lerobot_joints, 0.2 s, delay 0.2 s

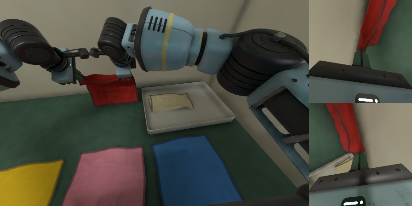R joints 136 -1 -93 69 70 -76 -20, 655 79 200, 61 7 -79, 79 6 61, 2. L joints 131 50 -86 102 67 -80 -31, 640 273 199, 60 5 -80, -79 -8 -60, 2. Torso joints 338. Base. Head -5 45. Camera 218 -7 441, 70 -6 -71, -9 -100 0
{"right_j1.pos": 135.9, "right_j2.pos": -1.4, "right_j3.pos": -93.3, "right_j4.pos": 69.2, "right_j5.pos": 70.0, "right_j6.pos": -75.9, "right_j7.pos": -20.3, "right_grip.pos": 2, "left_j1.pos": 131.1, "left_j2.pos": 49.7, "left_j3.pos": -86.0, "left_j4.pos": 102.2, "left_j5.pos": 66.7, "left_j6.pos": -79.7, "left_j7.pos": -30.9, "left_grip.pos": 2, "t1.pos": 337.8, "forward.pos": 0.0, "left.pos": 0.0, "turn_left.pos": 0.0, "pan.pos": -5.1, "tilt.pos": 45.0}

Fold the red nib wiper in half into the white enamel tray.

{"right_j1.pos": 134.6, "right_j2.pos": 0.0, "right_j3.pos": -92.9, "right_j4.pos": 74.2, "right_j5.pos": 71.5, "right_j6.pos": -78.7, "right_j7.pos": -17.4, "right_grip.pos": 0, "left_j1.pos": 129.8, "left_j2.pos": 51.6, "left_j3.pos": -86.0, "left_j4.pos": 106.5, "left_j5.pos": 68.7, "left_j6.pos": -81.9, "left_j7.pos": -29.0, "left_grip.pos": 0, "t1.pos": 337.8, "forward.pos": 0.0, "left.pos": 0.0, "turn_left.pos": 0.0, "pan.pos": -5.1, "tilt.pos": 45.0}
